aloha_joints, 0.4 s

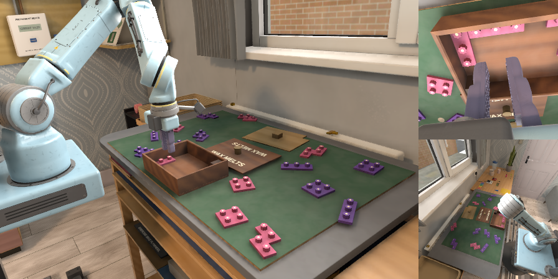R joints -18 51 -74 136 53 62 53, 345 -202 113, 1 0 -100, -9 100 0, 17. Torso joints 509. Base. Camera 17 -918 431, 49 79 -37, 83 -55 -8
[-0.318, 0.886, -1.292, 2.371, 0.919, 1.088, 0.926, 0.24, 0.509, 0.000, 0.000, 0.000]

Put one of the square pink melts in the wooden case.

[-0.029, 0.896, -1.179, 2.156, 0.822, 1.103, 0.718, 0.24, 0.509, 0.000, 0.000, 0.000]
